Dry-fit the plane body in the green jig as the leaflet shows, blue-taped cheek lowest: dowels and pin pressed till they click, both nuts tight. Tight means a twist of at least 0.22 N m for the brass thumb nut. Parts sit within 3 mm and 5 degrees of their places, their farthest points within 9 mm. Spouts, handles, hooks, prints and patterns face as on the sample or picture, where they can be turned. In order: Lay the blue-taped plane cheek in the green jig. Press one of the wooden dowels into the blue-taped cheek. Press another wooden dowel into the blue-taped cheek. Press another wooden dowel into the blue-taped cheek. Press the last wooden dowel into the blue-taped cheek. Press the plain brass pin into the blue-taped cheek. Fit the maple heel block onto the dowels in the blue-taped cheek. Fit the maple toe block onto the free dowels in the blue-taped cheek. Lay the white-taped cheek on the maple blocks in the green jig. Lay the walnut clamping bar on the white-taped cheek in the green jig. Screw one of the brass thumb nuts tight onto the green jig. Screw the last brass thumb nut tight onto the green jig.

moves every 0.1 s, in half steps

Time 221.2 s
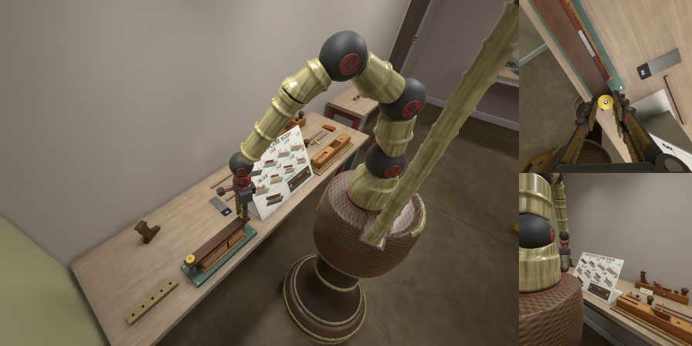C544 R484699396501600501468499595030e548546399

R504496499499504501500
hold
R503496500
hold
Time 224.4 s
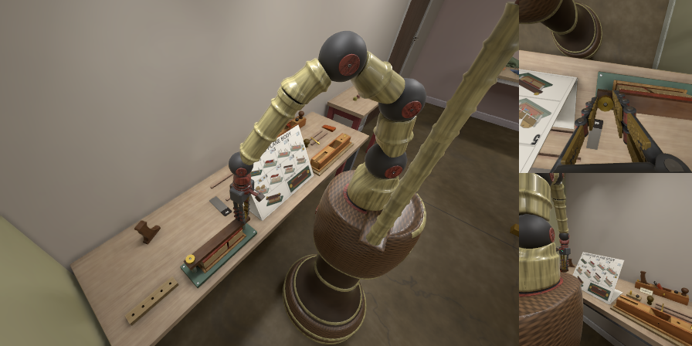C544 R484699395501600500445501416030e547546399

R504496501500612503500
R504496501500612503500
R506496503499612501500
R506496503499612501500
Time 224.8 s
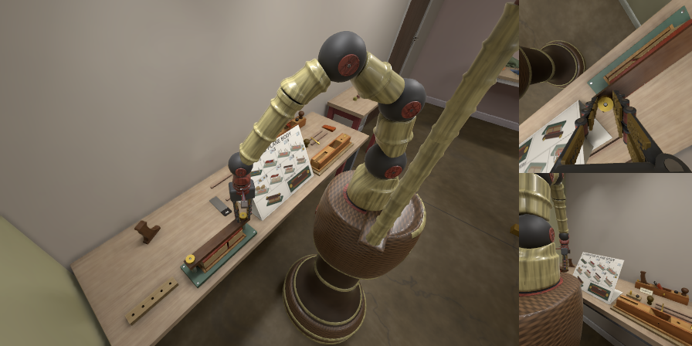C544 R484699395501600500400501490030e547546399

R507496504500612503500
R507496504501606501500
R508496503501568501500
R508496503500528500500
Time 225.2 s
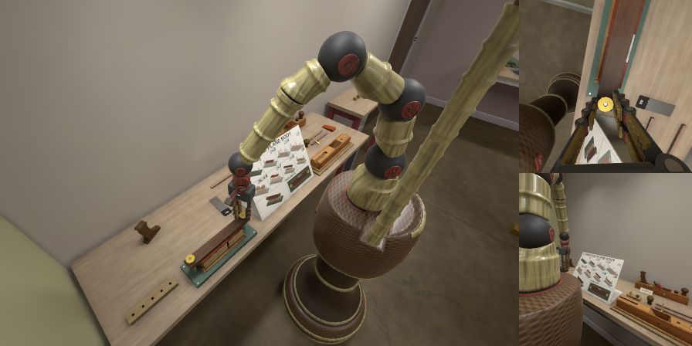C544 R483699395501600500412501547030e547546399

hold
hold
R508496503500512500500
R510496504500522500500
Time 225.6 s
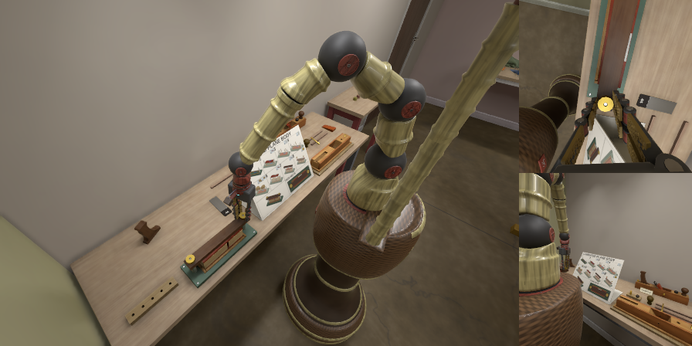C544 R483699395500600499414501552030e547546399

R510496504500518500500
hold
R510496501501504499500
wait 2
R503496500500500500500
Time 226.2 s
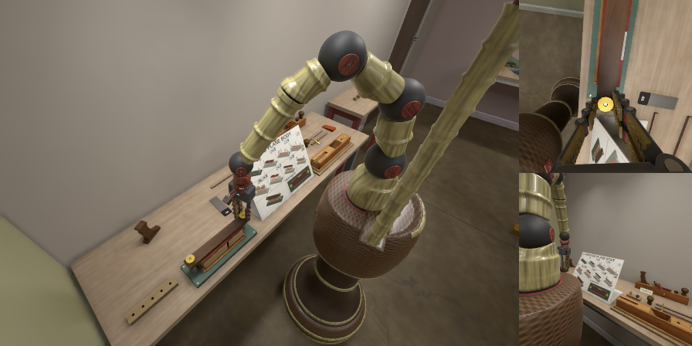C544 R483699395500600499417500556030e548546400

hold
hold
hold
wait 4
R503498500500500500512
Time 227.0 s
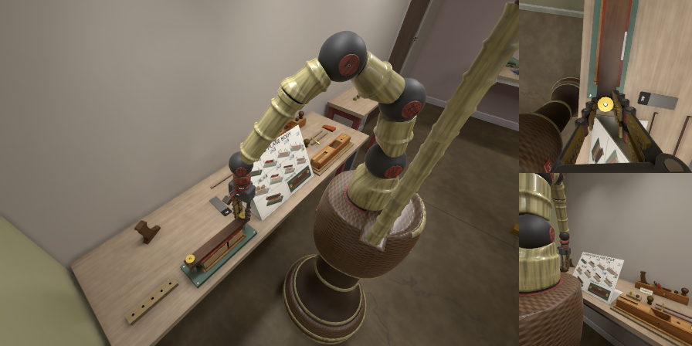C544 R483699395500600499417500556030e547546399

hold
hold
hold
R501496501
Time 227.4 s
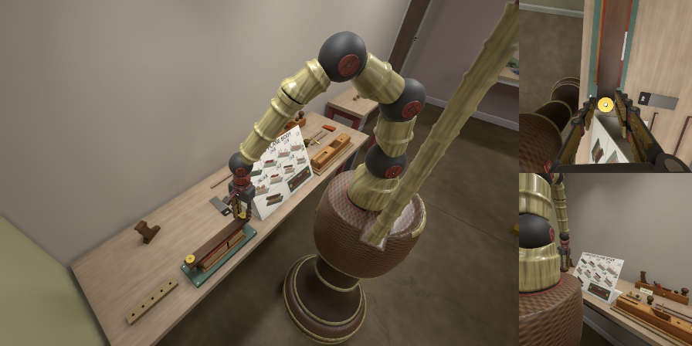C544 R483700395500600499417501556043e547546399

hold
hold
hold
R507484501
R511468503501502499500
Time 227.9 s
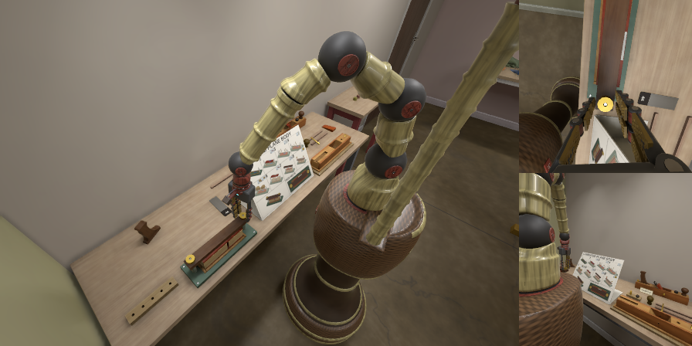C544 R483699395500600499417501556042e547546399

R508444503
R507426501
R504416501
R504420501
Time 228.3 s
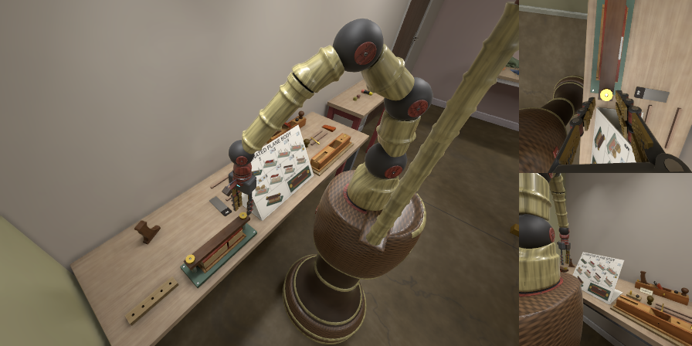C544 R484686395501600500418500557042e556539400

R503438500
R501458499
R503480500
hold
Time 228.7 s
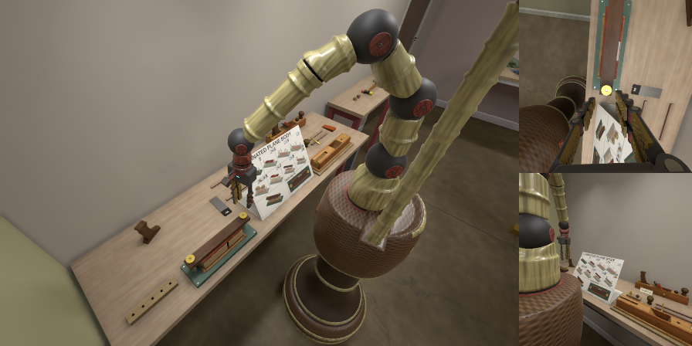C544 R484677395501600500418501557042e561535400

hold
hold
hold
hold
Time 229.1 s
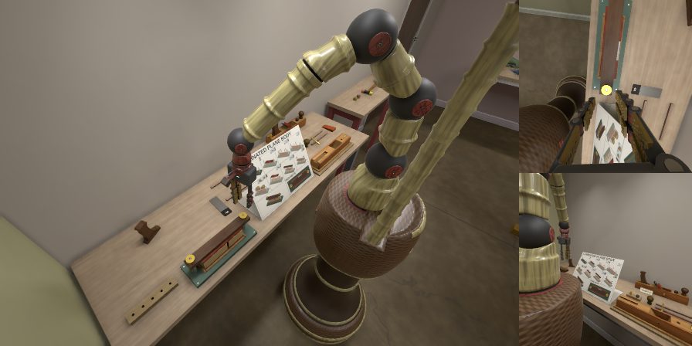C544 R484677395501600500418501557042e561535400

hold
hold
hold
hold
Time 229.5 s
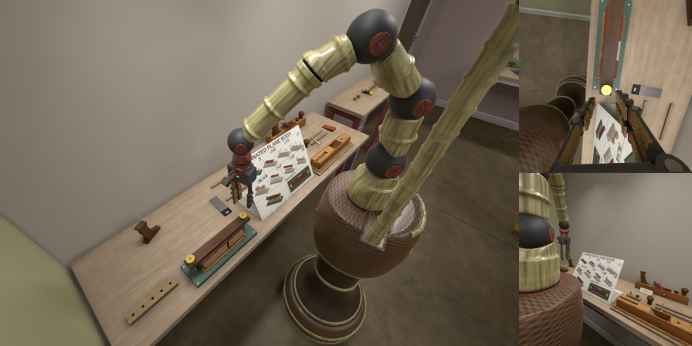C544 R484677395501600500418501557042e561535400

done
